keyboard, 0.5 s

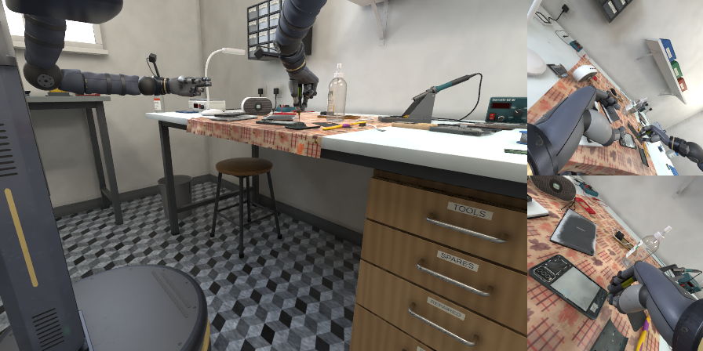R 115 39 884, 7 99 15, 52 -16 84, 3, tips 15 39 124, 24 58 126, 6 54 124, -10 43 56, -21 41 51. L -229 -48 1072, 85 0 -53, -53 0 -85, 35, tips 15 -22 124, 24 -72 125, 6 -72 125, -10 -40 66, -22 -39 59. Base. Camera 856, 0 29 96, 100 0 0

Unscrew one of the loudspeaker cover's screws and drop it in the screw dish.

R> r5 w2 x3 thumb -1 -7 2 index 1 3 1 middle 0 1 1 ring -1 1 -1 L> x1
